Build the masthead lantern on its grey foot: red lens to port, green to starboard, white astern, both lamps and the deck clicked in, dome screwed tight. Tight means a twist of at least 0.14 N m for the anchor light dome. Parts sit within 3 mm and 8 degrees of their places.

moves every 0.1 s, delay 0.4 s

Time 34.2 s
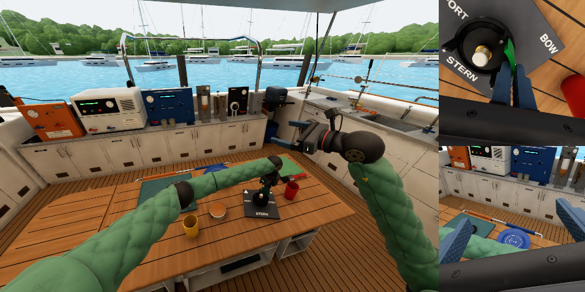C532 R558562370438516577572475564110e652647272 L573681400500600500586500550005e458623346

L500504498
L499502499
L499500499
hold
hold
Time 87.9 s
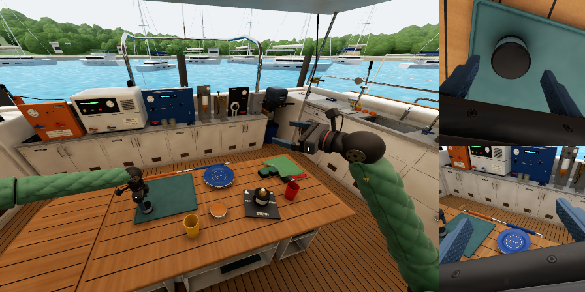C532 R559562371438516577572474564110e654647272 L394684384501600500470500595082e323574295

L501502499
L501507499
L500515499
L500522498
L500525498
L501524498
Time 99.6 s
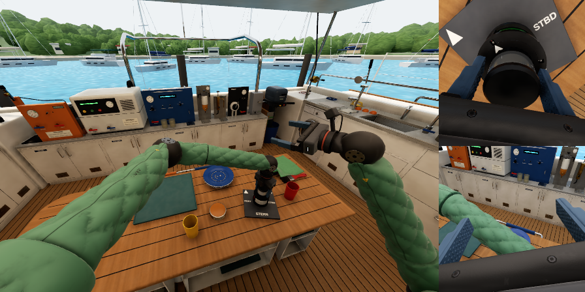C533 R558562370438516577572475564110e652647272 L565677395500600499564499423068e449581362

L499497499501443500500e503507498
L499498499501443500500
L498498499500443499500e505508499
L498499499500442499500
L498498499500442500500
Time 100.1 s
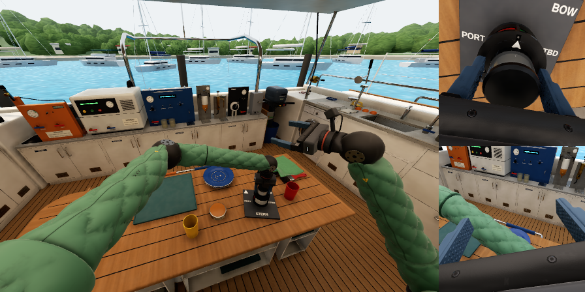C533 R558562370438516577572475564110e652647272 L565677395500600500600500500068e448583362

L499499498500443500500e507509498
L499499499500443500500
L499498499501443500500
L499498498501443500500e505512497
L499498498501443500500
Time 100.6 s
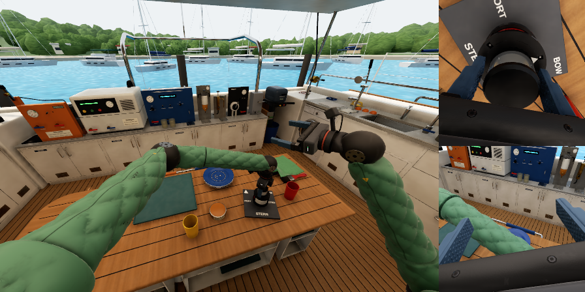C533 R558562370438516577572474564110e652647272 L564676395501600500552499586068e447585361

L499498499500443499500e506511497
L499499499500444499500
L499499499500448500500e507510497
L499499498500458500500
L499498499500472500500
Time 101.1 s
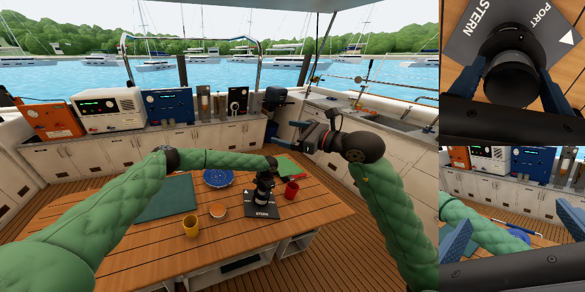C532 R558562370438516577572474564110e652647272 L565676395500600502454498589068e446588361

L499498499500487500500
hold
hold
L499499499501501500496
hold
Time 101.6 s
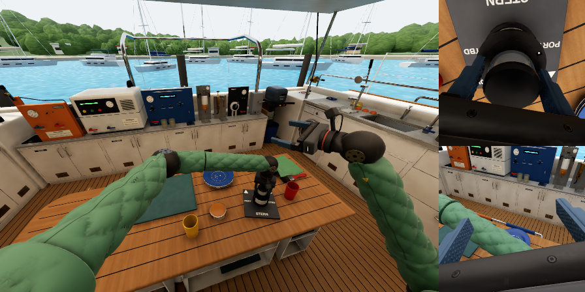C533 R558562370438516577572475564110e652647272 L564676395499600501407499536068e446592360

hold
L499498499500500499496
hold
L499498499500500500496
hold
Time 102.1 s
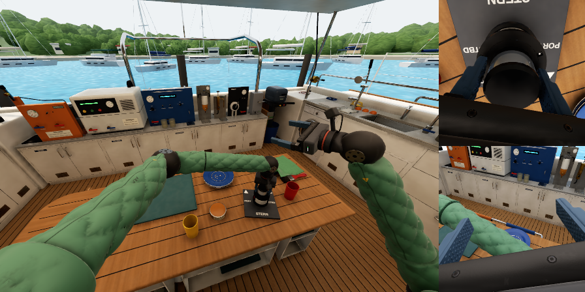C532 R558562370438516577572474564110e652647272 L565677395499600502406498535064e446592360

L499498499500500500496
hold
L499498499500500500496
L499498499500507500500
L499498499500519500505
L499498499500533500500e508496501
L499498499500546500500
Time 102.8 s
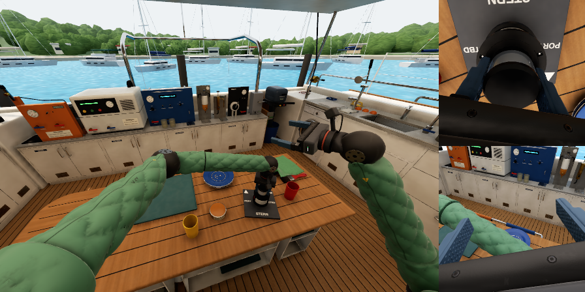C533 R558562370438516577572475564110e652647272 L565677395499600501406499535057e446592360

L499498499500555501500e508493501
L499498499500557501500
L499498499500557501500e507495500
L499498499500558501500
L499498499500558501500e508495500
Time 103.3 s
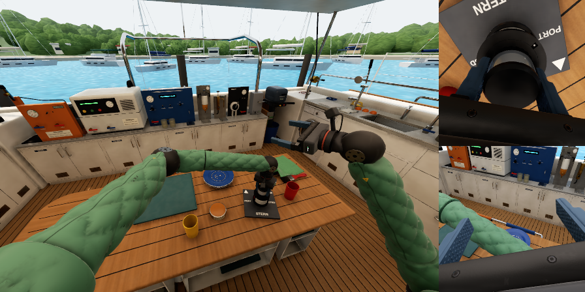C532 R558562370438516577572474564110e652647272 L565676395500600501430499572056e446590360

L499498499500557501500
L499498499500558501500e509496500
L499498499500558500500
L499498499500558500500e509497500
L499498499500557501500
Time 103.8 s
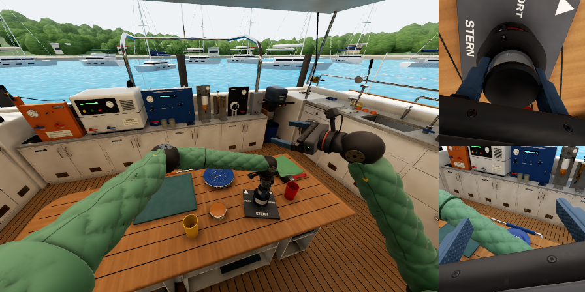C533 R558562370438516577572475564110e652647272 L565677395501600501524499597056e446587361

L499498499500559501500e511497500
L499498499500558500500
L499498499500557500500
L499498499500558501500e510500499
L499498499500553500500
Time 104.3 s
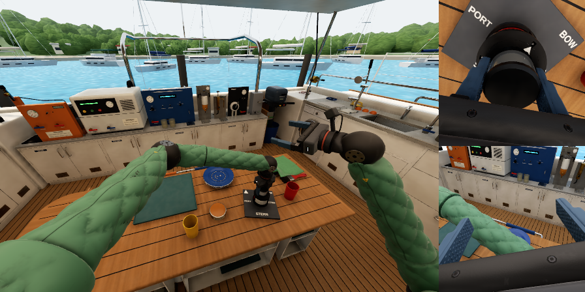C533 R558562370438516577572474564110e652647271 L565677395501600500596499530056e447584362

L499498499500542500500e509500499
L499498499500528500500
L499498499500513500500
hold
hold
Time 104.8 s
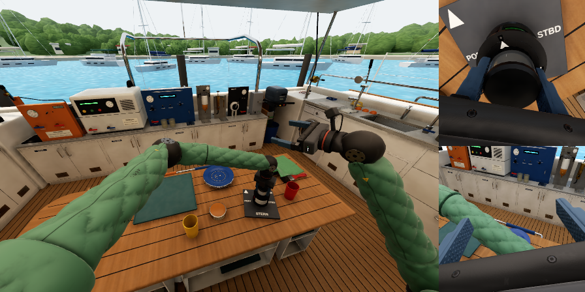C533 R558562370438516577572474564110e652647272 L565677395500600499576499435056e448581362

L499498499500500500512
hold
hold
hold
L499499499500498500500
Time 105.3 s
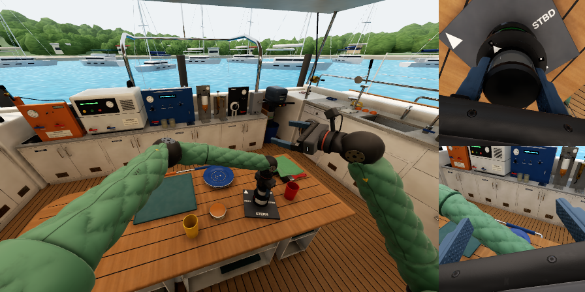C533 R558562370438516577572475564110e652647272 L565677395500600499557499418056e449581362

L499499499501487500500
L499498499501474500500
L499498499500460500500e507505499
L499498499500449500500
L499498499500443500500
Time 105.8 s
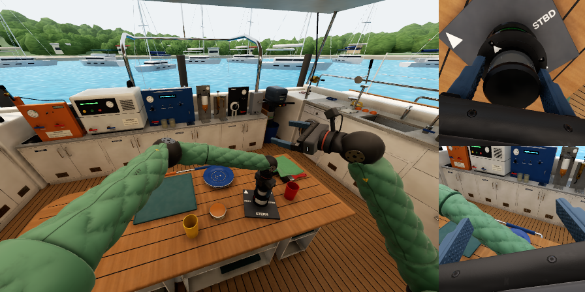C533 R558562370438516577572474564110e652647272 L565677395500600499559499419068e449581362

L499499499500442500500e505509498
L499498499501441500500
L499497499501442500500
L498498499500442499500e503510498
L498499499500443499500
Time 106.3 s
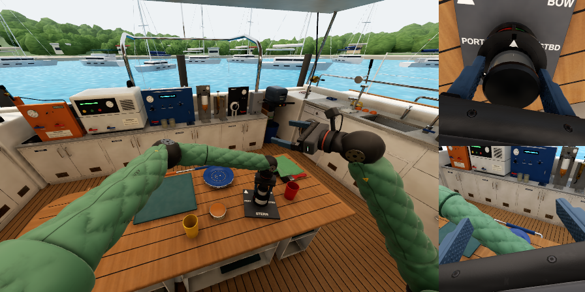C533 R558562370438516577572475564110e652647272 L565677395500600499599500487068e448582362

L499499499501442500500
L499499498500442500500e507510498
L499498499500441500500
L499498499500442500500
L499499498500443500500e506511497
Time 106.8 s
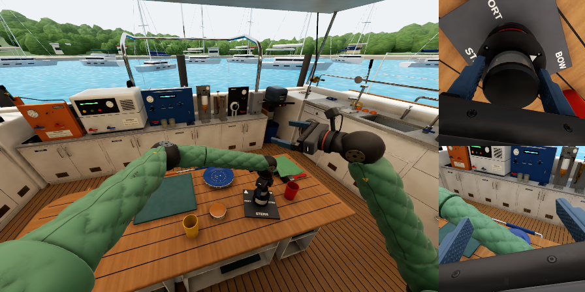C532 R558562370438516577572474564110e652647272 L564677395501600500562499578068e447584362

L499498499501442500500
L499498499501442500500e506510497
L499499498500444499500
L499498499500452499500
L499498499500463500500e506508497
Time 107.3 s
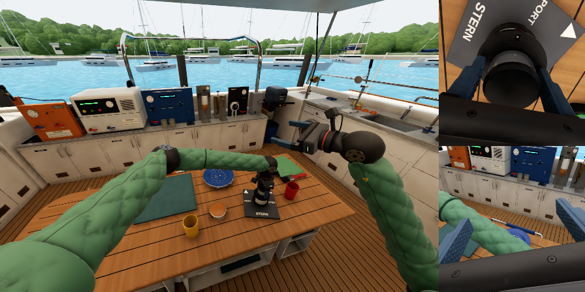C533 R558562370438516577572475564110e652647272 L564677395500600501464499593068e446588361

L499498499500480500500
hold
hold
L499499499500501500496
hold
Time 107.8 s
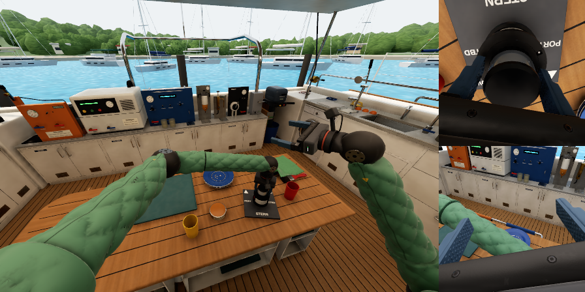C533 R558562370438516577572474564110e652647272 L565677395499600501407499537068e446592360

hold
hold
hold
L499498498501500500496
hold
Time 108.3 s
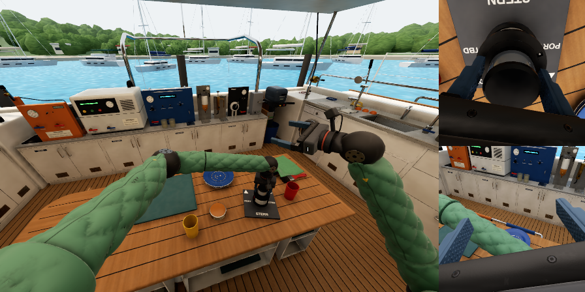C532 R558562370438516577572474564110e652647272 L564677395499600501406499535068e446592360

L499498499500500500496
hold
L499498499500500500496
hold
L499498499500500500496
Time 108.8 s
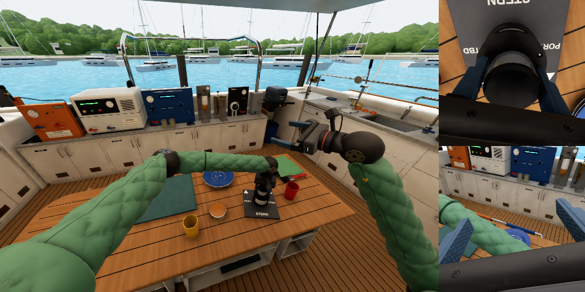C532 R558562370438516577572474564110e652647272 L564677395499600501406499535058e446592360

L499498499500502500500
L499498499500512500505
L499498499500525500500
L499498499500539500500e508496501
L499498499500548500500
L499498499500552500500
L499498499500552500500e508495501
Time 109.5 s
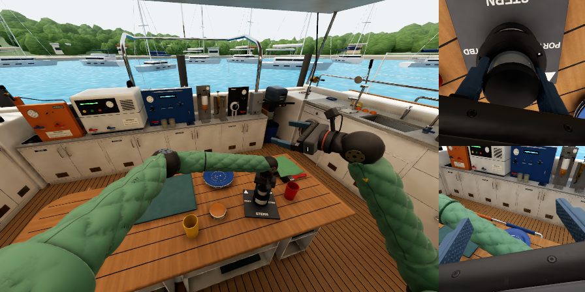C532 R558562370438516577572475564110e652647272 L564677395499600501409499541057e446592360

L499498499500553500500
L499498499500553500500
L499498499500553501500e509497500
L499498499500553501500
L500498499500553500500e509497500
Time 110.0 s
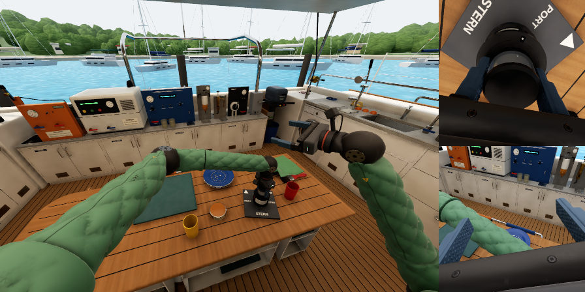C533 R558562370438516577572475564110e652647272 L564677395500600501467499594057e446588361

L500498499500554500500
L499498499500552500500
L499498499500552500500e510499500
L499498499500553500500
L499498499500554500500
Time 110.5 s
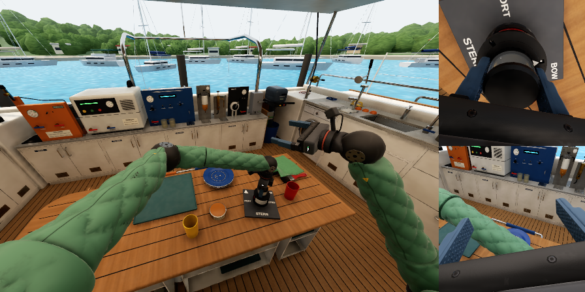C533 R558562370438516577572475564110e652647272 L564677395501600500558499582057e447585361

L499498499500553500500e508501499
L499498499500552500500
L499498498500545500500
L499498498500538500500e508502499
L499498499500530500500
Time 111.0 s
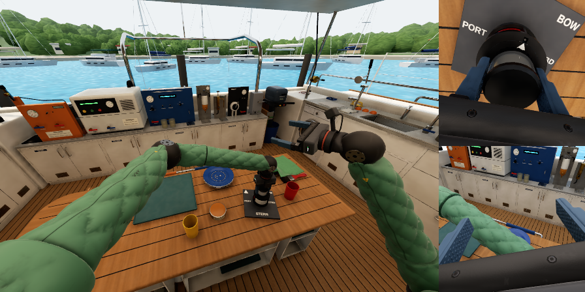C533 R558562370438516577572475564110e652647272 L565677395501600500600499501057e448583362

L499498499500525500500
L499498499500520500500
L499498498500517500500e508501499
L499498499500510500500
L499498499
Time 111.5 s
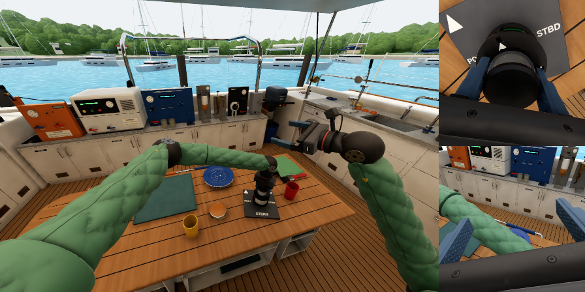C533 R558562370438516577572475564110e652647272 L565677395500600499574499433058e448581362

hold
hold
L499498499500502500529
hold
hold
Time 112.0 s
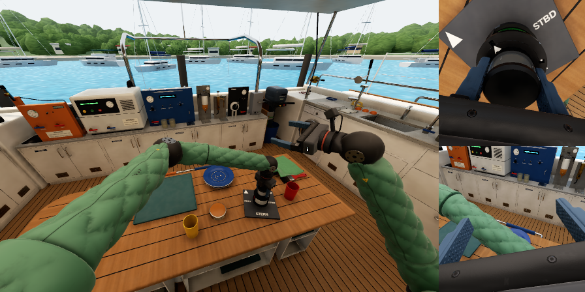C532 R558562370438516577572475564110e652647272 L565677395499600499558500419056e449581362

hold
hold
hold
L499495499
L499489499
L499477499
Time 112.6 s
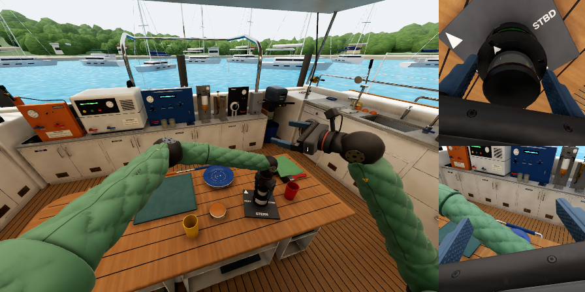C533 R558562370438516577572474564110e652647272 L565677395499600499557500418085e449581362

L499463499
L498453497e498478503
L497450494e497476503
L491453488500500500525e489477502
L482464477e482482502
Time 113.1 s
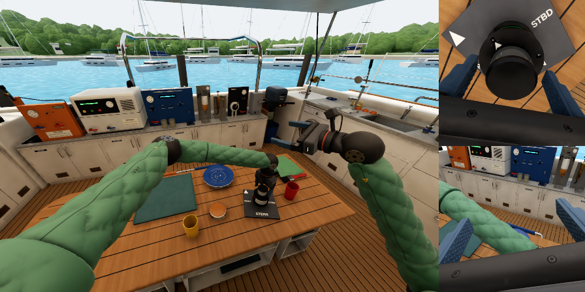C533 R558562370438516577572475564110e652647271 L565671395499600499557500418085e449579362

L475473467
L472481464500500500500
L477484469
L483490477
L490494486
